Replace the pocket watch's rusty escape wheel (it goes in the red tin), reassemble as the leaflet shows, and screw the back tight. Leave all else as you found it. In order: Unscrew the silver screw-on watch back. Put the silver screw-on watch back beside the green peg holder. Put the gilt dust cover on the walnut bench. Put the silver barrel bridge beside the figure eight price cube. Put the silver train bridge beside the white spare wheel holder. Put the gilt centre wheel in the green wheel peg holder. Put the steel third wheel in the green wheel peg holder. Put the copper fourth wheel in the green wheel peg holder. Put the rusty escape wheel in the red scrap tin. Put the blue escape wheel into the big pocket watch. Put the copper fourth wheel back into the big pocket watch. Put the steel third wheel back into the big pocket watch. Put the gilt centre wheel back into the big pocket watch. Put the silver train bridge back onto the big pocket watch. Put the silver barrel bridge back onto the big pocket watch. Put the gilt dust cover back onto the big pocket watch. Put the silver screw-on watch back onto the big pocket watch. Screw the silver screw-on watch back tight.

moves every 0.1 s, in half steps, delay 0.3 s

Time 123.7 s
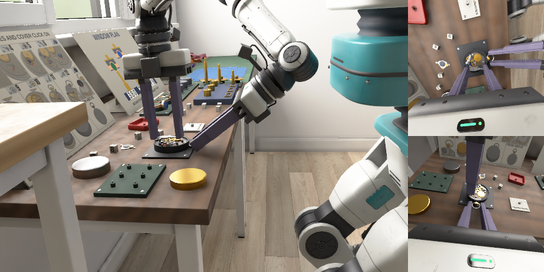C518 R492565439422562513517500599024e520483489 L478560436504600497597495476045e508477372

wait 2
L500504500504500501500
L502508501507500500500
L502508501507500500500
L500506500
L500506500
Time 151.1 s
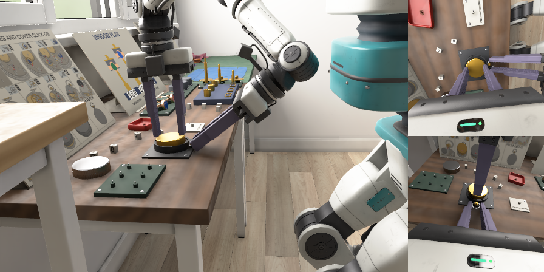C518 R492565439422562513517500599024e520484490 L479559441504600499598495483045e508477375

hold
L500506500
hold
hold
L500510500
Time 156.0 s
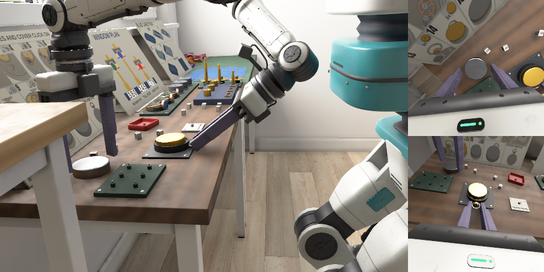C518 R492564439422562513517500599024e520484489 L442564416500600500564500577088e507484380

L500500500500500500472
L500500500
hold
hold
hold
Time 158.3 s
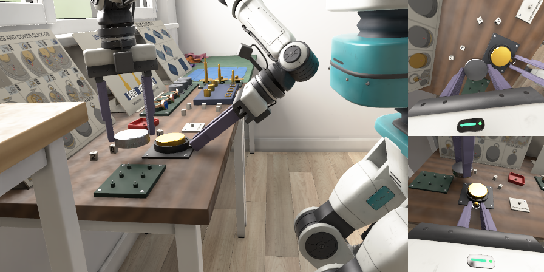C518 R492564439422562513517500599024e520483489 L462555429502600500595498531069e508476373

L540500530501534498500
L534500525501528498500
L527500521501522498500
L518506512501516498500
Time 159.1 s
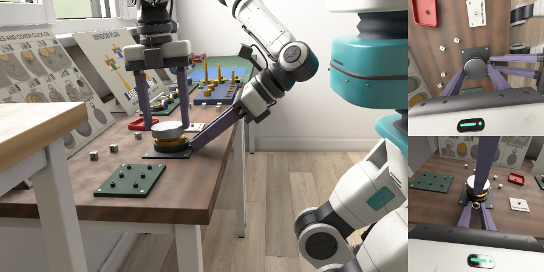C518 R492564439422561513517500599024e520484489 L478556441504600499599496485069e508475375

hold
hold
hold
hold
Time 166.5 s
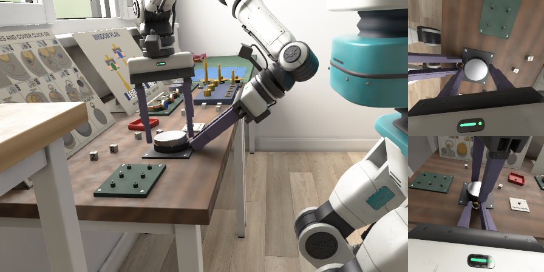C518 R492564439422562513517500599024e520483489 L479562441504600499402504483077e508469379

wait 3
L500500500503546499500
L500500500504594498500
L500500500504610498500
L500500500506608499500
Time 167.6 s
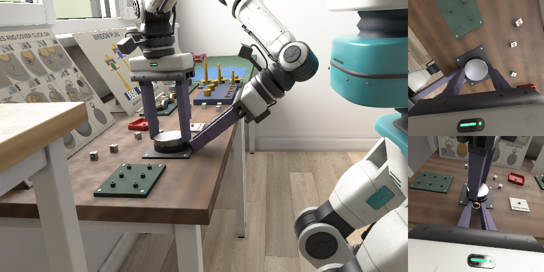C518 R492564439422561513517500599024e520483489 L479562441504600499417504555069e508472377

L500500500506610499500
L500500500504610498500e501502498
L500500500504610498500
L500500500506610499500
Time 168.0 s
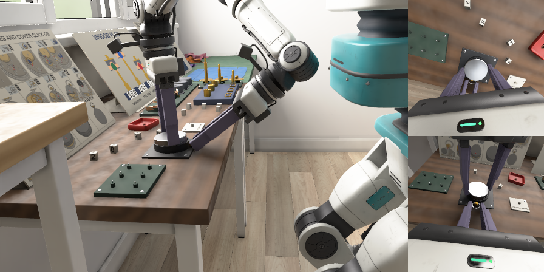C518 R492564439422561513517500599024e520483489 L479562441504600499485502599069e508475376

L500500500506608499500
L500500500506608499500
L500500500506610499500
L500500500506610499500
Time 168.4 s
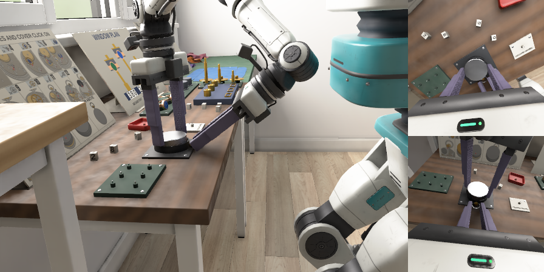C518 R492564439422561513517500599024e520483489 L479562441504600499563498578069e508476376

L500498500506610499500
L500498500506610499500
L500498500504610498500e499500504
L500498500503610499500
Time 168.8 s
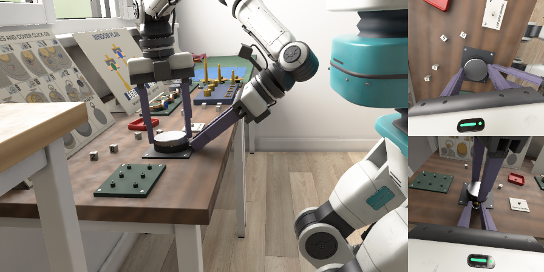C518 R492564439422561513517500599024e520483489 L479562441504600499600496507069e508479375

L500498500506610499500
L500498500506610499500
L500498500504608498500
L500498500504608498500
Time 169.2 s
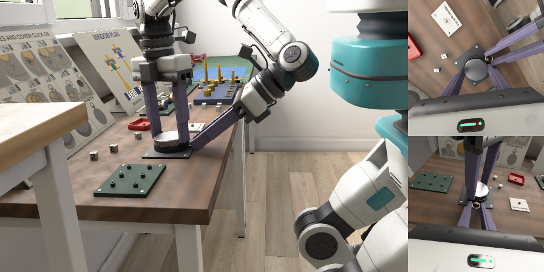C518 R492564439422561513517500599024e520484489 L479562441504600499572496430069e508479375

L500498500506610499500
L500498500506610499500e499500502
L500498500506610499500
L500498500503602499500
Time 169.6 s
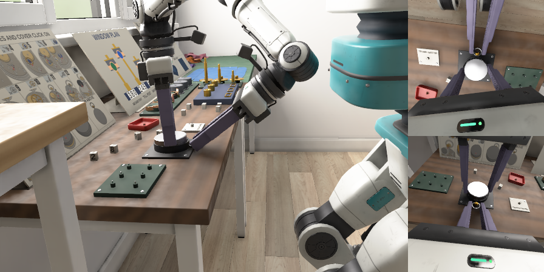C518 R492564439422562513517500599024e520484489 L479562441504600499498499400069e508481375

L500498500503564499500
L500498500501524498510
L500498500500504500508
hold
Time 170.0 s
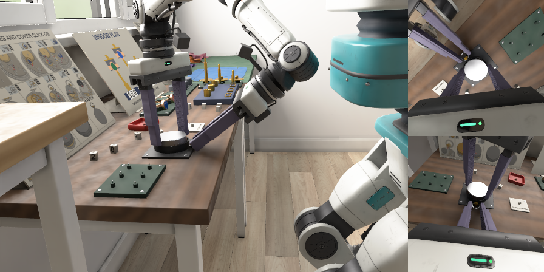C518 R492564439422562513517500599024e520483489 L479562441504600499426502433069e508482375

hold
hold
hold
L500502500500492500500
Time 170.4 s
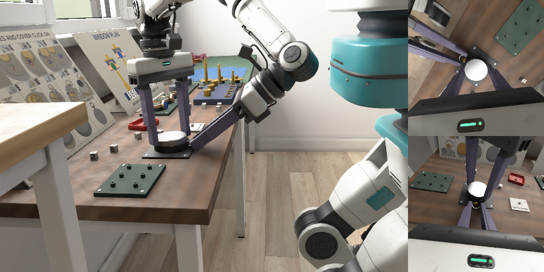C518 R492564439422561513517500599024e520483489 L479562441504600498419502441069e508482375

L500502500497454501500
L500500500497412501500
L500500500497394501500
L500500500494392501500e501490503
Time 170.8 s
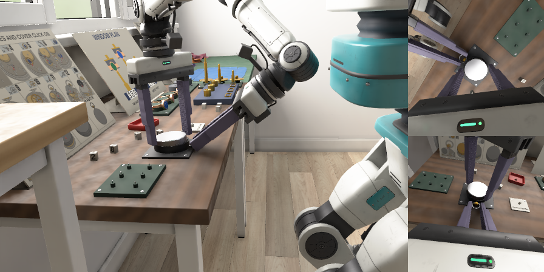C518 R492564439422561513517500599024e520483489 L479562441504600499421502439077e508482375

L500500500494392501500
L500500500496390502500
L500500500497390501500
L500500500496392499500
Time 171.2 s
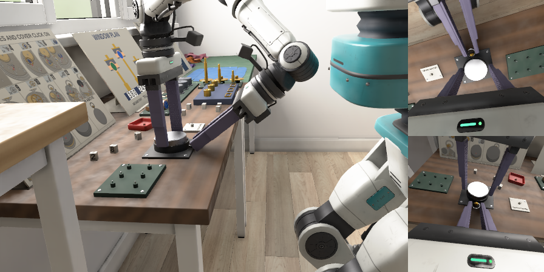C518 R492564439422561513517500599024e520483489 L479562441504600499482499402077e508481375

L500500500494392501500
L500500500494390501500e501486503
L500500500496390502500
L500500500496392502500
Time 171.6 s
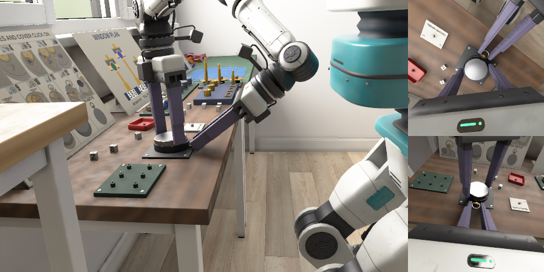C518 R492564439422561513517500599024e520483489 L479562441504600499560496420077e508480375

L500500500494392501500
L500500500496392502500
L500500500496392502500
L500500500497390501500
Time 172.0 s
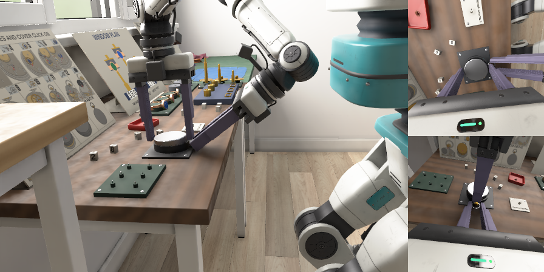C518 R492564439422561513517500599024e520483489 L479562441504600499598496480077e508478376

L499500502497390501500
L500500500494392501500
L500500500494392501500
L500500500494390501500e501484506
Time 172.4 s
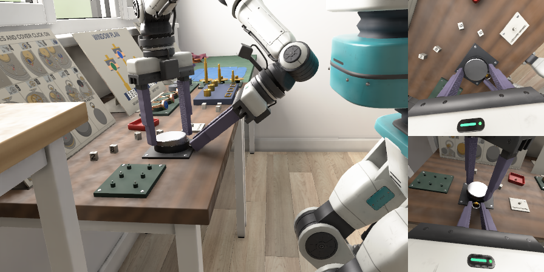C518 R492564439422561513517500599024e520483489 L479562441504600499575498566077e508477376

L500500500494390501500
L500500500494392501500
L500500500496392502500
L500500500496398502500
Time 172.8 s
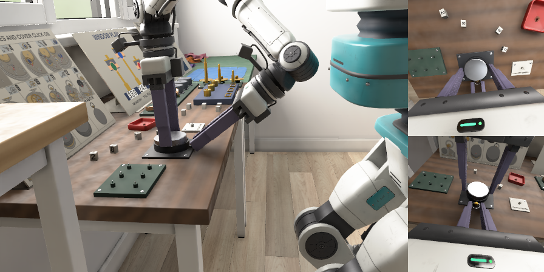C518 R492564439422561513517500599024e520483489 L479562441504600499501501600077e508475377

L500500500497436501500
hold
hold
hold
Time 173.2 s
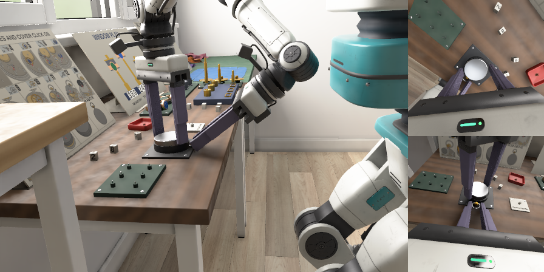C518 R492564439422561513517500599024e520483489 L479562441504600499429504570077e508473377

L500500500500500500483
hold
hold
hold
hold
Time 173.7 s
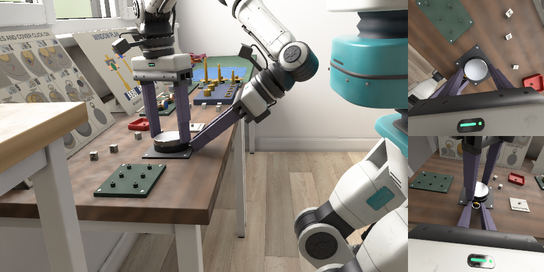C518 R492564439422561513517500599024e520483489 L479562441504600499423504563077e508473377

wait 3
L500500500503546499500
L500500500504592498500
L500500500506608499500
L500500500506608499500
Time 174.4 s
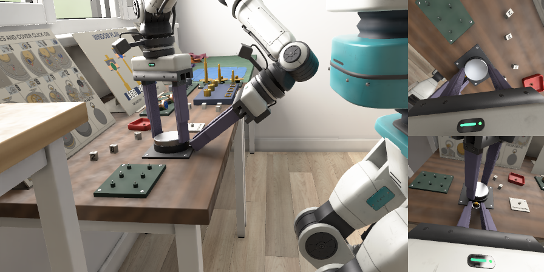C518 R492564439422561513517500599024e520483489 L479562441504600499422504563069e508473377

L500500500506608499500
L500500500504608498500e500504500
L500500500504608498500
L500500500506608499500
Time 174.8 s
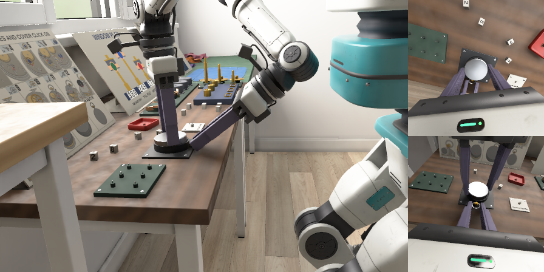C518 R492564439422561513517500599024e520483489 L479562441504600499486502599069e508475376

L500500500506610499500
L500500500506610499500
L500500500506608499500
L500500500506608499500
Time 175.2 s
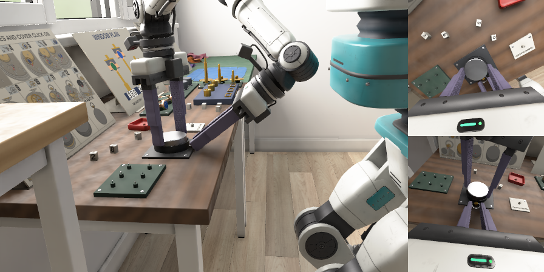C518 R492564439422561513517500599024e520483489 L479562441504600499563498578069e508477376

L500500500504608498500
L500498500504608498500e500502500
L500498500504608498500
L500498500504610498500
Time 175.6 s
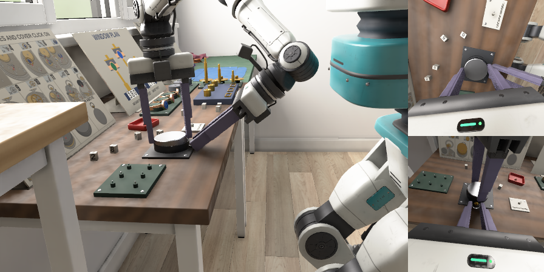C518 R492564439422561513517500599024e520483489 L479562441504600499599496517069e508479375

L500498500504610498500
L500498500504608498500
L500498500504608498500
L500498500504608498500
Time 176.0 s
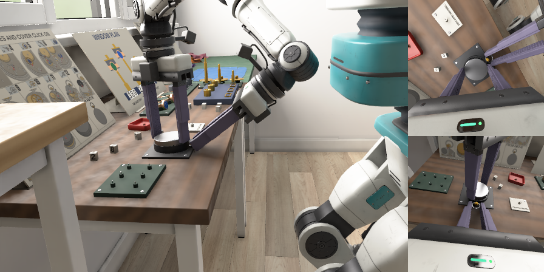C518 R492564439422562513517500599024e520483489 L479562441504600499572496431069e508480375

L500498500504608498500
L500498500504602498500
L500498500503566499500
hold
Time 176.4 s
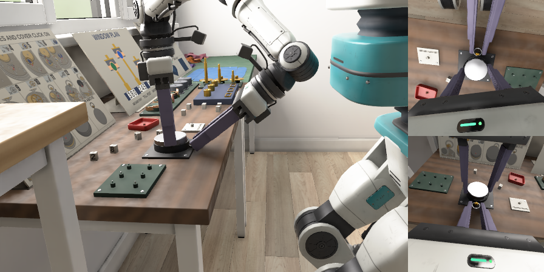C518 R492564439422561513517500599024e520483489 L479562441504600499499499400069e508481375

hold
L499500494497504501500
hold
L499500494497502501500
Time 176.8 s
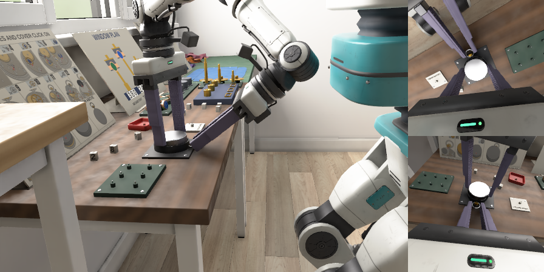C518 R492564439422562513517500599024e520483489 L479562442505600500454502411069e508482375

L499500494497494501500e499490502
R499502504500500500518 L499500494497488501500
hold
hold
hold
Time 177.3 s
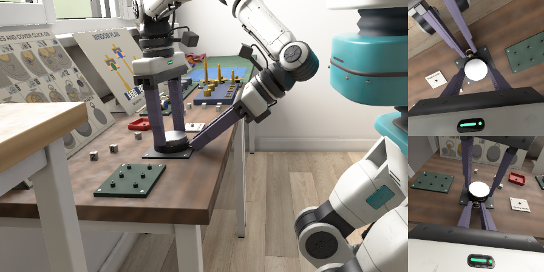C518 R492564439422562513516500599024e520483489 L479562441504600499456502410069e508482375

L500498500500498500500
hold
R501496498
R512486496
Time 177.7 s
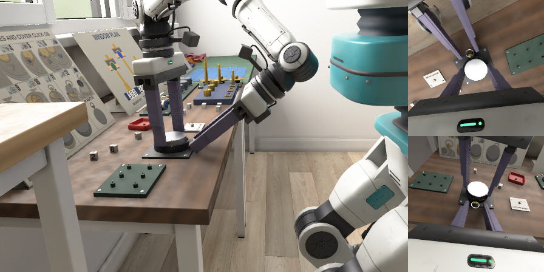C518 R492565439422562513517500599042e520483489 L479562441504600499458501409069e508481375

R524474497
R530464501
R530460509
R528456523
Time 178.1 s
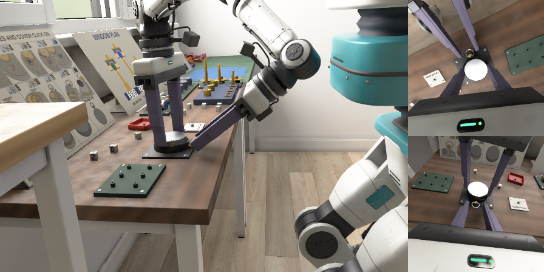C518 R494563439422562513517500599042e520483489 L479562441504600499458501409069e508481375

R522452539
R518456541 L500494500501500503500
R514466536e500468524 L499490502501500506500
R509476526e504466512 L499490502501500506500
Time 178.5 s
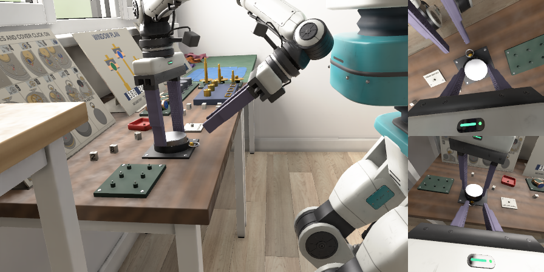C518 R500554442422562513517501599042e520478490 L479562441504600499458501409069e508481375

R506484516e505472503 L500492500501492506500
Re502484501 L500494500501456503500
R501498503 L500494500500418500500
L500496500500402500500
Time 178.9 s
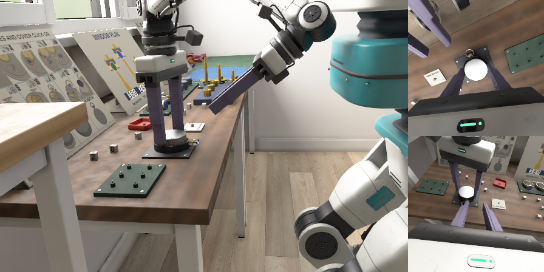C518 R503547449422562513517501599042e520470496 L478561441501600500459500409069e508481374

L500498500500398500500e501492498
L500498500500398500500
L500498500500398500500
L500498500500396500500
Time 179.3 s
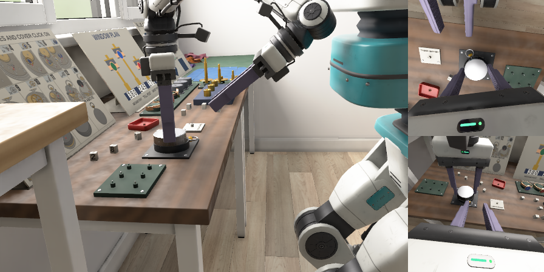C518 R503546450422562513517500599042e520468496 L479560441500600500518500402069e508480373

L500498500502396501500
L500498500502396501500
L500498500500398500500e499488504
L500496500500398500500
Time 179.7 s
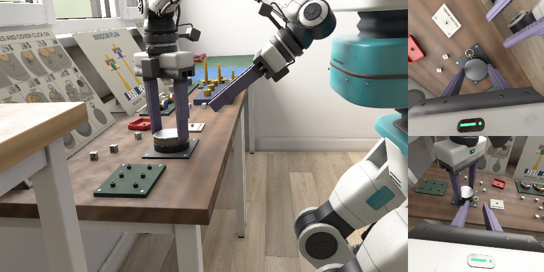C518 R503546450422562513517500599042e520468496 L479560441500600500582500443069e508479374

L500496500500396500500
L500498500500396500500
L500498500500398500500
L502498501500398500500
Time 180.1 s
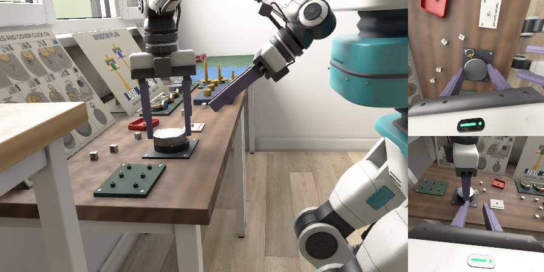C518 R503546450422562513517500599042e520468496 L478560441500600500598500518069e508477374

L500500500500404500500
L500502500501440503500
L500506500501478506500
L500506500503496507500
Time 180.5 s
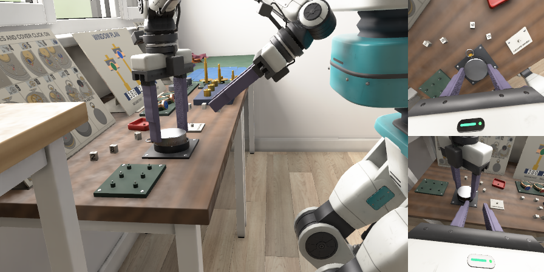C518 R503546449422562513517500599042e520468496 L479560441500600500558500582069e508477374

L500504500501500506500
hold
L502500501500500500515
L500500500
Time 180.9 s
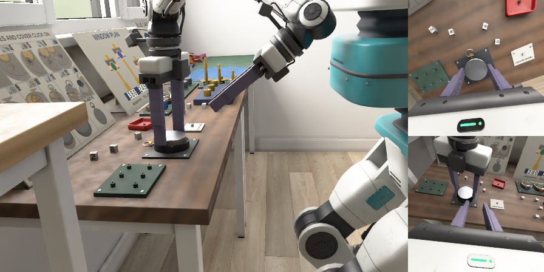C518 R503546449422562513517500599042e520468496 L478562441496600501542501591069e508477373

hold
L500500500
hold
hold
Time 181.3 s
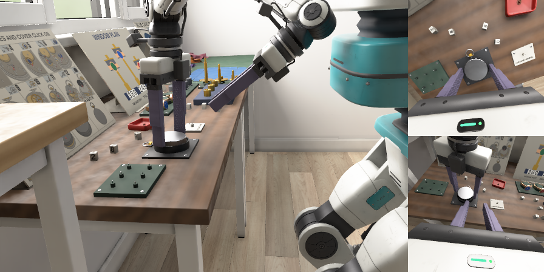C518 R503546449422562513517500599042e520468496 L478562441496600501542501591085e508477372

L500480500
L501460498
L507444490
L515440481e509462480
L525440466
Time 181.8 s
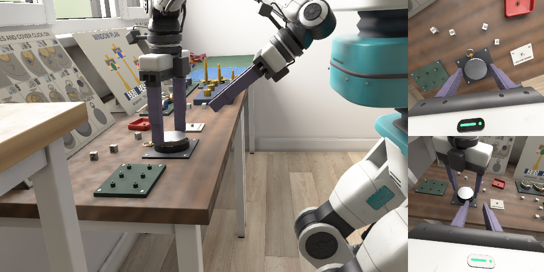C518 R503546449422562513517500599042e520468496 L478559441496600501542501591084e508476372

L532444456
L532452456
L526462465
L518474476
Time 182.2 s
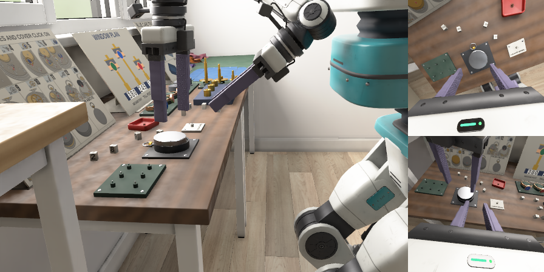C518 R503546450422562513517500599042e520468496 L482546436495600501542501591084e511468367

L512484486
L504492493
L502498497
hold
